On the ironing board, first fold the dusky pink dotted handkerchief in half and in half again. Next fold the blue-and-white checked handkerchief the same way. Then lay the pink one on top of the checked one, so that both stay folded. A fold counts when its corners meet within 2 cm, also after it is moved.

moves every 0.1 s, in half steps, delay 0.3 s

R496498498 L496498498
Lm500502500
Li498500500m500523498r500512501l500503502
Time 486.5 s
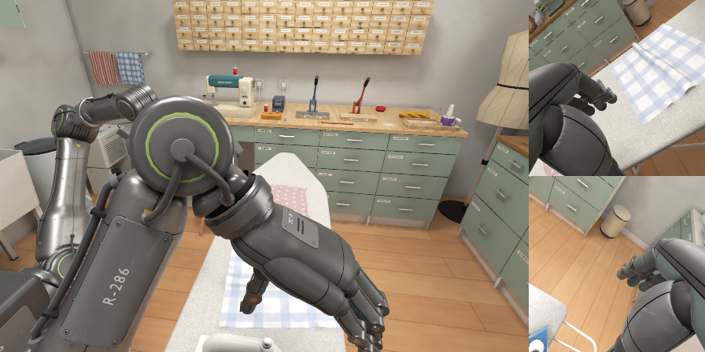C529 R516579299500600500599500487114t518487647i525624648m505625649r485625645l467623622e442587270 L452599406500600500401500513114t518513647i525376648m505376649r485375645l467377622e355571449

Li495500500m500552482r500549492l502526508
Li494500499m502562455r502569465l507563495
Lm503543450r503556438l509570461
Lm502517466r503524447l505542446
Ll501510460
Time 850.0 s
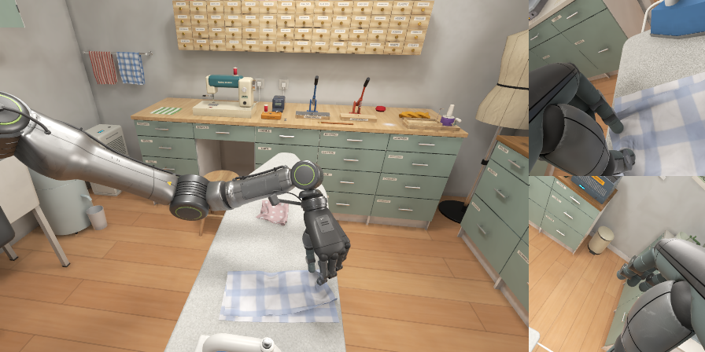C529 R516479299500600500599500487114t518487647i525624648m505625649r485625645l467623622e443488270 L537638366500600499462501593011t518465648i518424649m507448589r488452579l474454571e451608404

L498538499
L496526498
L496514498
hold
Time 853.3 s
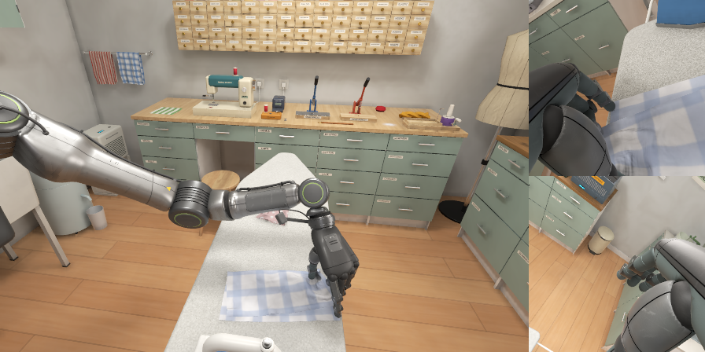C529 R516479299500600500599500487114t518487647i525624648m505625649r485625645l467623622e442488270 L541646359500600499461501592067t518502648i518386649m507448589r488452579l474454571e453608397

L500498489
L500498489
Lt501499500
L498494495
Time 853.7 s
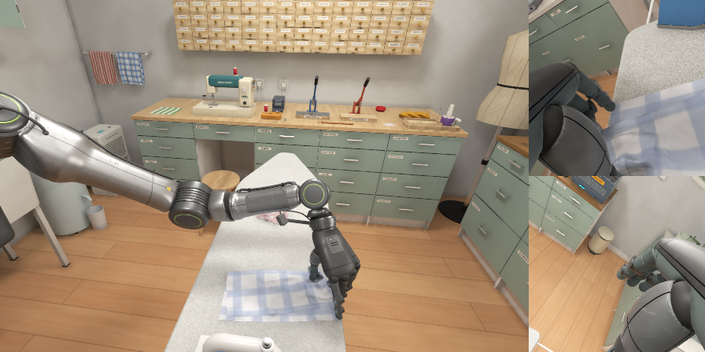C529 R516479299500600500599500487114t518487647i525624648m505625649r485625645l467623622e442488270 L541646358500600499461501592067t518502648i518386649m507448589r488452579l474454571e453608396

L497478497t501500501
L498460499500498500500
L500450504500492500500t500501500
L504452511500484500500
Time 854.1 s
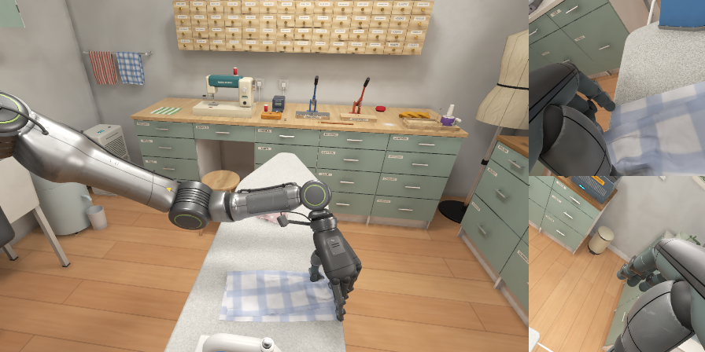C529 R516479299500600500599500487114t518487647i525624648m505625649r485625645l467623622e442488270 L542646357500600499461501592067t518502648i518386649m507448589r488452579l474454571e454608395

L507462514500472500500
L509472515500462500500
L509480515500454500500
L511484516500452500500
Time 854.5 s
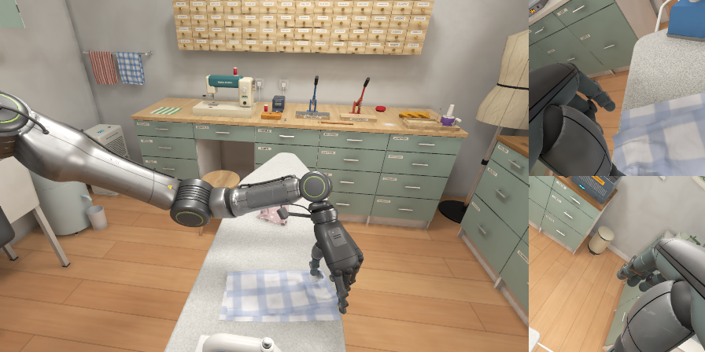C529 R516479299500600500599500487114t518487647i525624648m505625649r485625645l467623622e442488270 L542640358500600499457501590068t518502648i518386649m507448589r488452579l474454571e454606396

L510484517500452500500
L512484518503452499500
L511484520503452499500
L511486520503452499500
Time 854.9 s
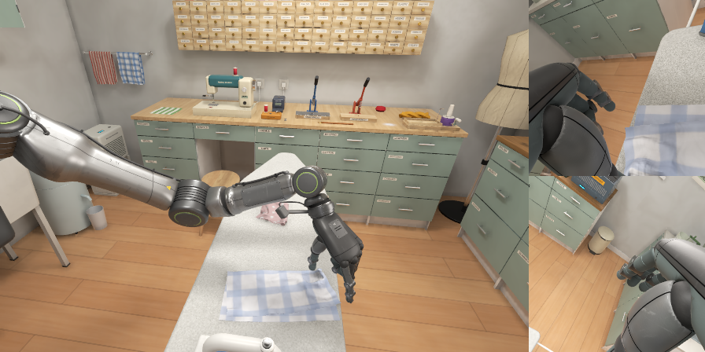C529 R516479299500600500599500487114t518487647i525624648m505625649r485625645l467623622e442488270 L544637361500600499437501577068t518503648i518386649m507448589r488452579l474454571e452608399

L510486517500456500500
L509488515500462500500
L505490509500474500500
hold
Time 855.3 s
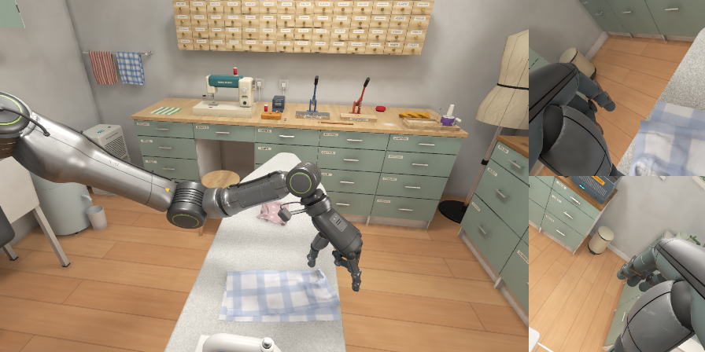C529 R516479299500600500599500487114t518487647i525624648m505625649r485625645l467623622e442488270 L546635364500600500419500559068t518503648i518386649m507448589r488452579l474454571e450611400

hold
hold
hold
L493498501500494500500t500499500i500501500
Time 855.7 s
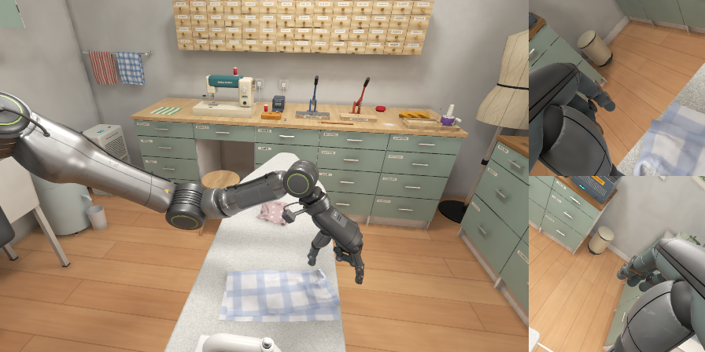C529 R516479299500600500599500487114t518487647i525624648m505625649r485625645l467623622e442488270 L547634366500600499412500547068t518503648i518386649m507448589r488452579l474454571e450611399

L488500503500490500500t499495500i500504500
L482500505500486500500t499492500i500507500
L482500507501486498500t500490500i500509500
L482502507501486498500t500490500i500510500
L482500507501484498500t500489500i500510500
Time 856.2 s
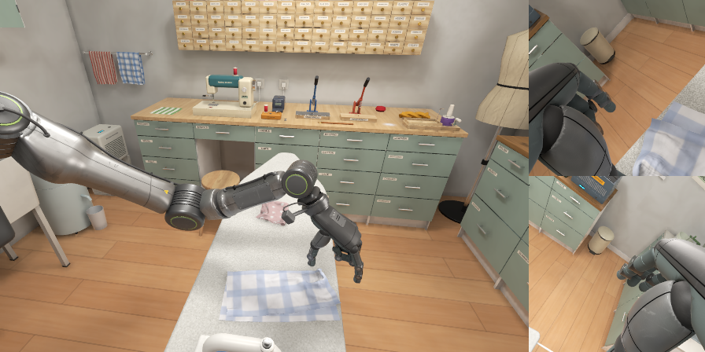C529 R516479299500600500599500487114t518487647i525624648m505625649r485625645l467623622e442488270 L547634366500600499410500544063t518499648i518389650m507448589r488452579l474454571e449612399

L482502507500484500500t500490500i500510500
L482500507500484500500t500491500i500510500
L482502507500486500500t500491500i500511500
L482500505500486500500t500491500i500511500
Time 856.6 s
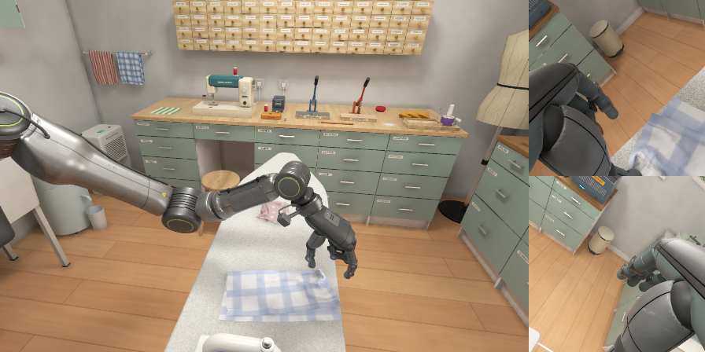C529 R516479299500600500599500487114t518487647i525624648m505625649r485625645l467623622e442488270 L544635368501600499407501536043t518486648i518402650m507448589r488452579l474454571e446615400

L482502507502484501500t500490500i500511500
L480500506502484501500t500490500i500506500
L482502507500484500500t500491500i500507500
L481500504500486500500t500496500
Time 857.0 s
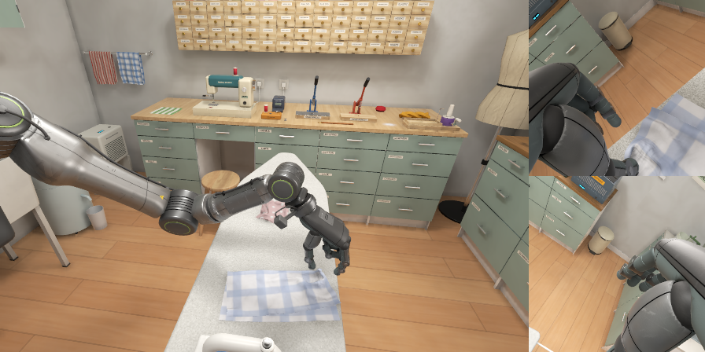C529 R516479299500600500599500487114t518487647i525624648m505625649r485625645l467623622e442488270 L542635369501600499404501529025t518475648i518416650m507448589r488452579l474454571e444618400

L482502505500486500500i500503499
L482500505500486500500t500494498i500507498m500500498r500500499l500499499
L482502507500484500500t500498500i500501500m500499500r499500500l501500500
L480500506500484500500m500500501r500500501
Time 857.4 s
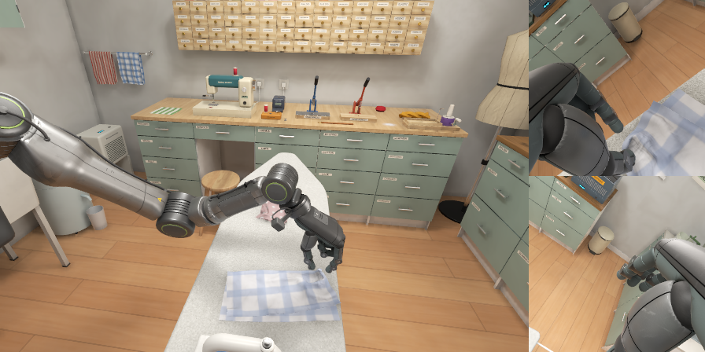C529 R516479299500600500599500487114t518487647i525624648m505625649r485625645l467623622e442488270 L539636370501600499402501520012t518465648i518424650m507448589r488452579l474454571e442620400

L480500506500484500500m500500501r500500501
L482500507500484500500
L482502507501484498500
L482502507501484498500
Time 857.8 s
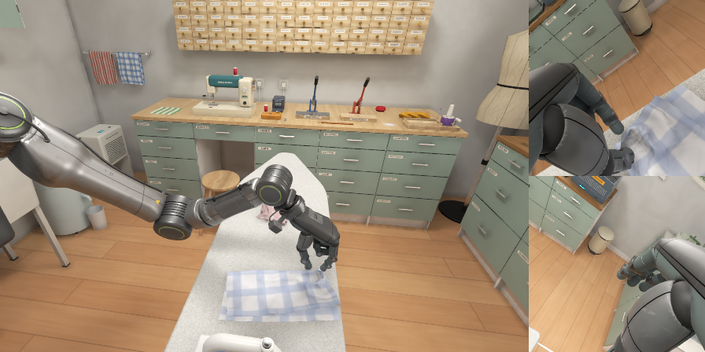C529 R516479299500600500599500487114t518487647i525624648m505625649r485625645l467623622e442488270 L537636371501600499401501512009t518463648i519425649m508448589r488452579l475454571e440622400

L482502507502484501500
L482504505500482500500
L482510505500484500500
L482518505500488500500
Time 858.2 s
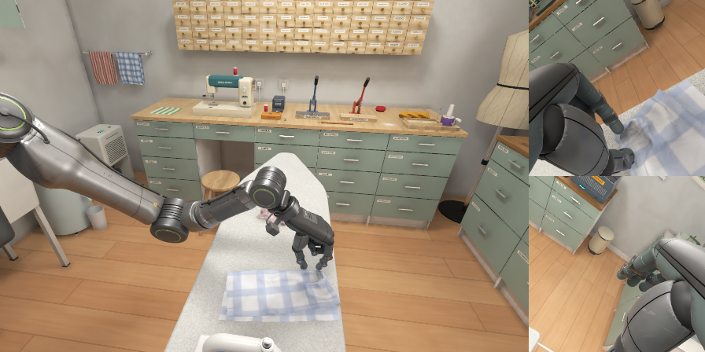C529 R516479299500600500599500487114t518487647i525624648m505625649r485625645l467623622e442488270 L534637373502600499400502503009t518464648i519425649m508448589r488452579l475454571e437624400

L488528503
L490534502
L496538500
L496536498
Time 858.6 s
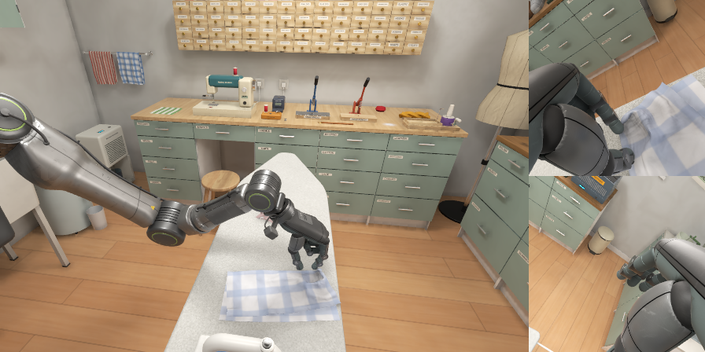C529 R516479299500600500599500487114t518487647i525624648m505625649r485625645l467623622e442488270 L532639374502600499400501495009t518464648i519425649m508448589r488452579l475454571e435627399

L496526498
hold
hold
hold
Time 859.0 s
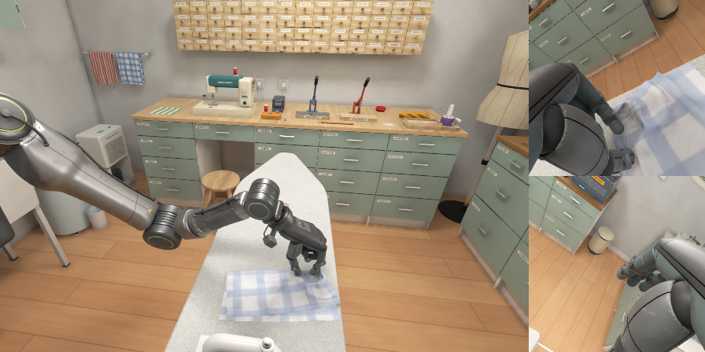C529 R516479299500600500599500487114t518487647i525624648m505625649r485625645l467623622e442488270 L531645374501600500400501495009t518464648i519425649m508448589r488452579l475454571e432629398

hold
L501502498t500501500
L504502500t500505500i499496500
L507502499t500510500i499492500
L507502499t500514499i499487499
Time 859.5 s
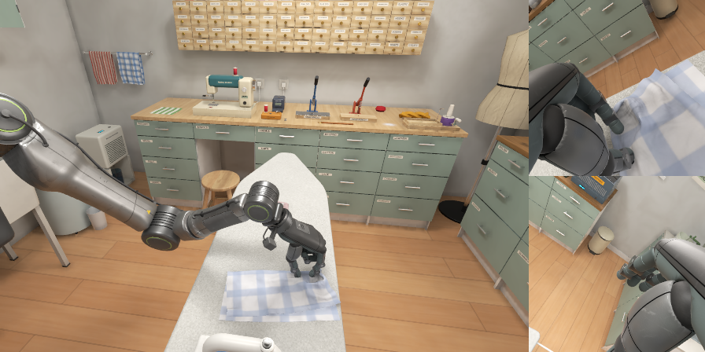C529 R516479299500600500599500487114t518487647i525624648m505625649r485625645l467623622e442488270 L531646374501600500400501495009t518463648i519425649m508448589r488452579l475454571e431630398

L507500499t501517499i500483499
L505500498t501520499i500481499
L504500500t500521499i500480499
L504500500t500520499i500481499
